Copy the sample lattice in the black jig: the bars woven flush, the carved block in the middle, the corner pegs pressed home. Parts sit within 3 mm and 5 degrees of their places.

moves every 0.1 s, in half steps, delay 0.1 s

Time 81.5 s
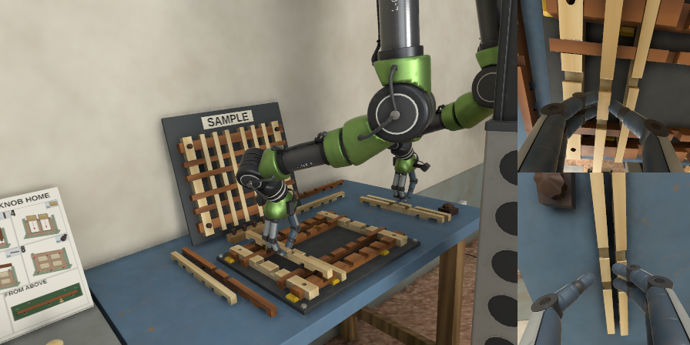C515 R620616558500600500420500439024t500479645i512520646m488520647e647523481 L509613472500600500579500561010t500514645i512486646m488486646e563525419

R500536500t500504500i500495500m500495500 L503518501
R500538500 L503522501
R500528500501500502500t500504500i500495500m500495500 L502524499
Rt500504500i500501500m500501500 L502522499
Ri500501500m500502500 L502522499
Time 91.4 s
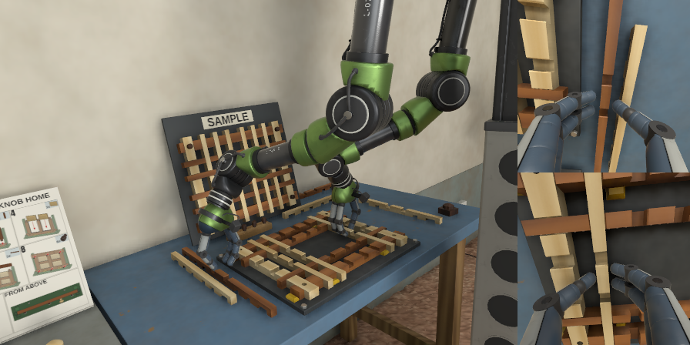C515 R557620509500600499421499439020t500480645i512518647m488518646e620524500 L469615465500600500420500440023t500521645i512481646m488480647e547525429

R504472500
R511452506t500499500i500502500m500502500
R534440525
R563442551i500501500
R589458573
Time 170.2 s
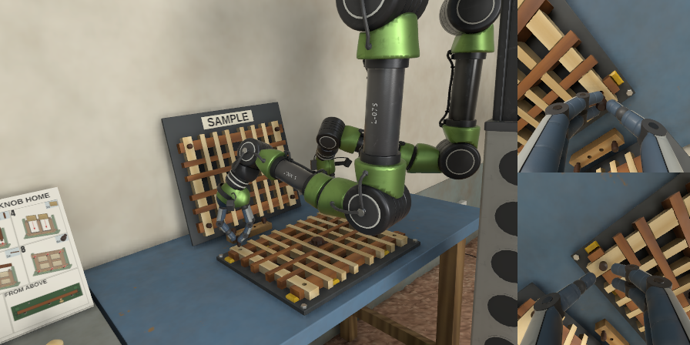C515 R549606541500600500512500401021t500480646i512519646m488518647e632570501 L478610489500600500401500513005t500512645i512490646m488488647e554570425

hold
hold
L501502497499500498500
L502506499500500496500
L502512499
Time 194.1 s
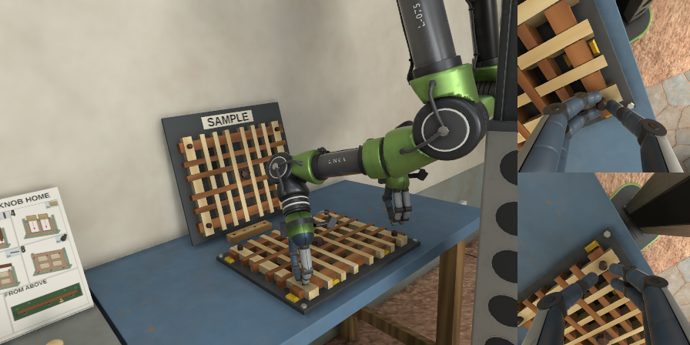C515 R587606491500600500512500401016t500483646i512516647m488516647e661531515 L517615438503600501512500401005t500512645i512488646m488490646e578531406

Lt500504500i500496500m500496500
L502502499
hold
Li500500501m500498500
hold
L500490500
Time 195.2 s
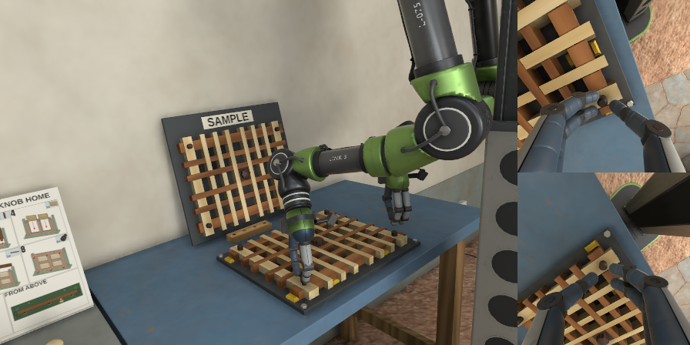C515 R587606491500600500512500401016t500483646i512516647m488516647e661531515 L517612439501600500512500401014t500516645i512485647m488485646e579531405

Li500499499
Lt500497500i500505499m500504500
Lt500496500i500506500
Lt500496500i500504500m500505500
Lt500496500i500505500m500505500
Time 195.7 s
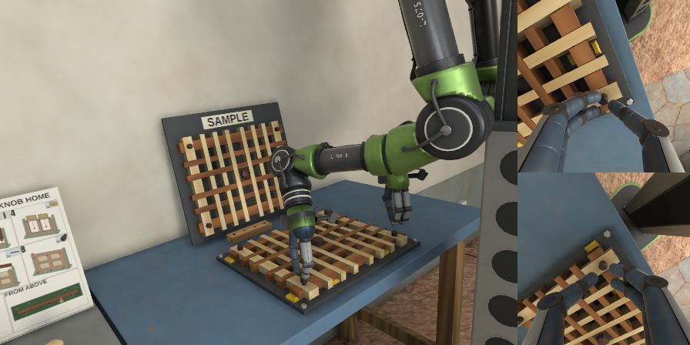C515 R587606491500600500512500401016t500483646i512516647m488516647e661531515 L517611439500600500512500401010t500514645i512488646m488487646e579531404

Lt500496500i500505500m500505500
Lt500496500i500505500m500505500
Lt500496500i500505500m500505500
Lt500496500i500503500
L502502499t500498499i500503499m500502499
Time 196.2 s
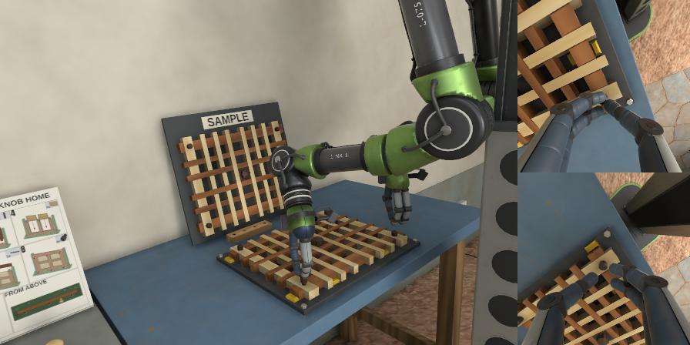C515 R587606491500600500512500401016t500483646i512516647m488516647e661531515 L517611439500600500512500401000t500508645i512495647m488494647e579531404

L500510500t500491496i500508497m500507497
L501518502t500483491i500514493m500513493
L501524502t500479488i500517491m500517491
L501528502t500484491i500513493m500513494
L500526504t500490495i500509495m500509496
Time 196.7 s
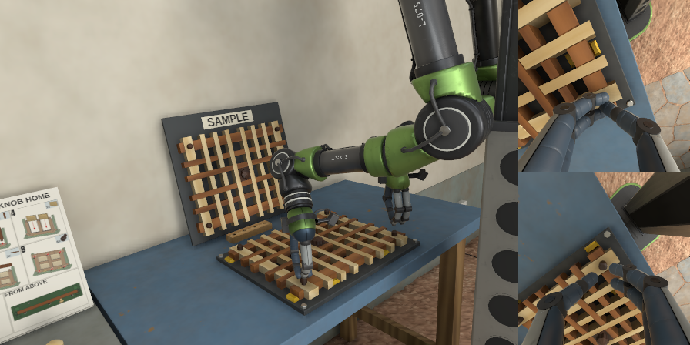C515 R587606491500600500512500401016t500483646i512516647m488516647e661530515 L517613439500600499512499401000t500502642i512499645m488499645e578531404

Lt500494498i500506497m500505498
Lt500498500i500503499m500502500
Lt500499501i500501500m500500501
hold
hold
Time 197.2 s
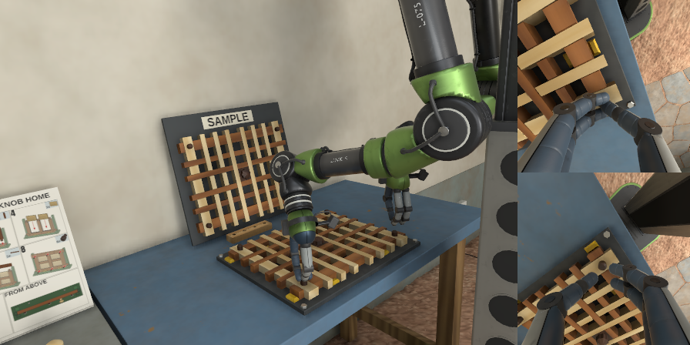C515 R587606491500600500512500401016t500483646i512516647m488516647e661531515 L517614439500600499512499401000t500505643i512499645m488500644e578531405

R511494517t500492500i500508500m500507500 L500504504t500498500i500499500m500497501
R526486535t500490500i500510500m500509500 L499494503t500501501i500496501m500494502
R547478559 L488476496t500511502i500486502m500486502
R565470578 L472460489t500520502i500481501m500480502
R576466589 L442444473t500519501i500482501m500481501
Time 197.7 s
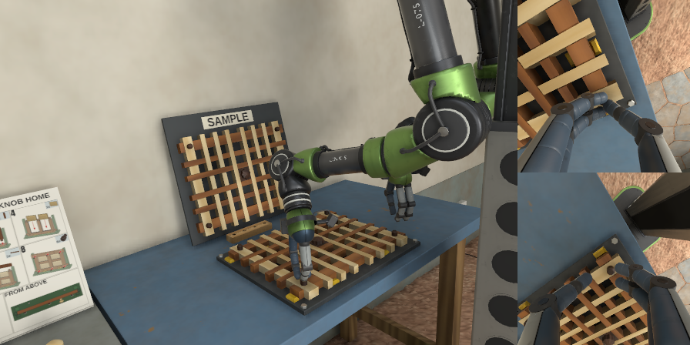C515 R590605495500600500512500401032t500475646i512524647m488523647e666529517 L517613439500600500512500401000t500507644i512496645m488496645e578531405

R578464590 L417438457i500484501m500485501
R569468576 L395440445
R554474561 L388446439m500495500
R534484536 L396454444i500498500
R516492519 L416464456
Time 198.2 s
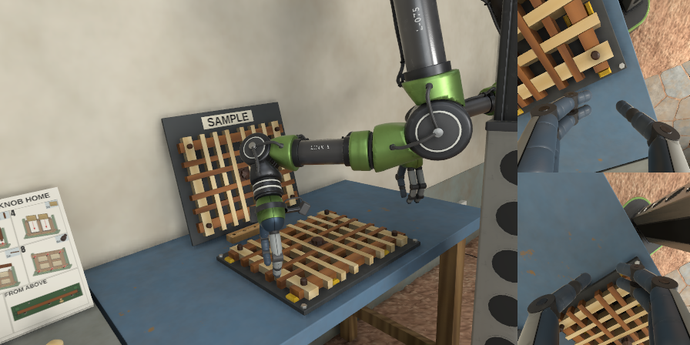C515 R605598512500600500512500401035t500473646i512526647m488525647e687519511 L499601431501600501512501401034t500526645i512475647m488475647e576533414

L446478472
L473488485
hold
hold
hold
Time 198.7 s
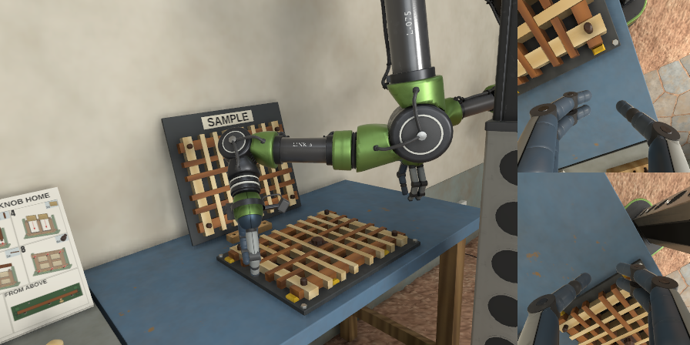C515 R606597514500600500512500401035t500473646i512526647m488525647e690517508 L490597426501600500512500401034t500526645i512475647m488474647e570535419

hold
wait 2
L498500501
R498500501
L498500501
hold
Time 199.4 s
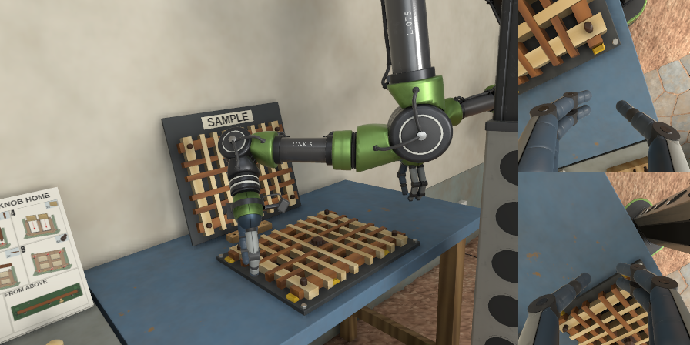C515 R606597514500600500512500401035t500473646i512526647m488525647e690518508 L490597426500600500512500401034t500526645i512475647m488474647e570535419

hold
R504496500500494500500 L505496479
R510492505500488500500 L510490453
R518486508500478500500 L517480422
R525482509500472500500 L522476403
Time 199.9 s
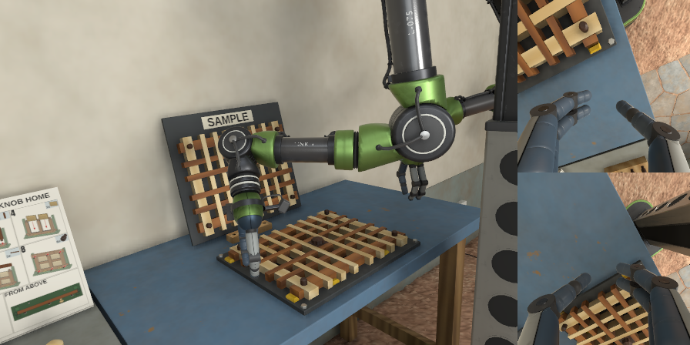C515 R606597514500600500516500401035t500473646i512526647m488525647e691517508 L490597423500600500512500401034t500526645i512475647m488474647e571534419

R528480511500466500500 L522476403
R528480511500466500500 L519480417
R523482510500470500500 L513486445
R519486510500476500500
R511490506501484502500
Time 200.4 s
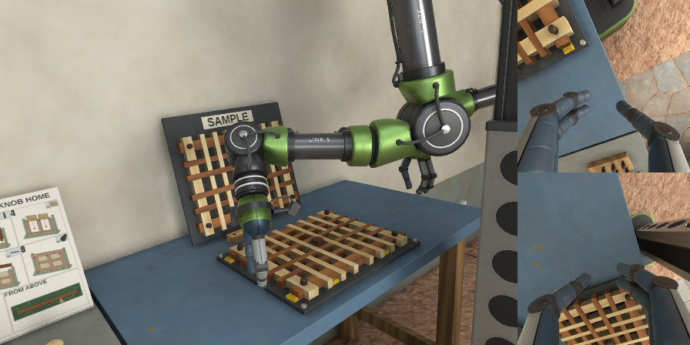C515 R611593516500600500536500407035t500473646i512526647m488525647e699511502 L494593407500600501512501401034t500526645i512475647m488474647e577533422

L500500496
hold
hold
hold
hold
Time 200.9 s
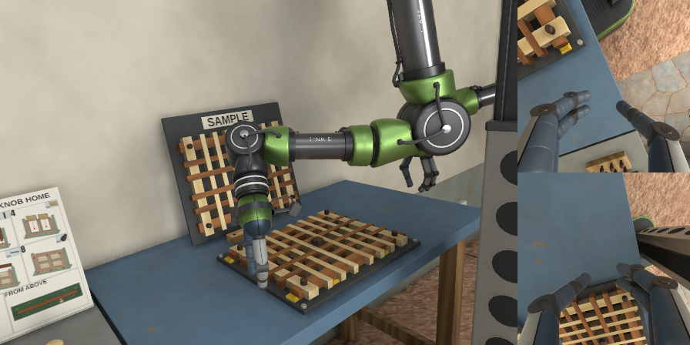C515 R612592517500600500541500409035t500473646i512526647m488525647e701508497 L494592406500600500512500401034t500526645i512475647m488474647e578533423

hold
hold
hold
hold
hold
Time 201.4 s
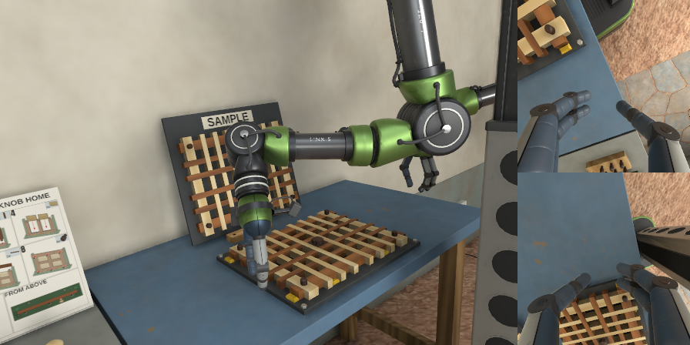C515 R612592517500600500541500409035t500473646i512526647m488525647e701508497 L494592406500600500512500401034t500526645i512475647m488474647e578533423

hold
hold
hold
hold
hold
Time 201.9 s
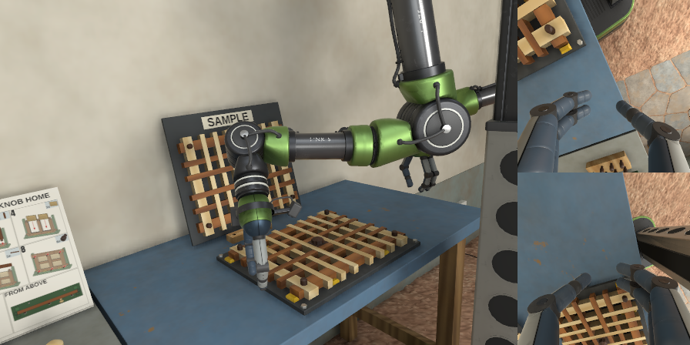C515 R612592517500600500541500409035t500473646i512526647m488525647e701508497 L494592406500600500512500401034t500526645i512475647m488474647e578533423

done
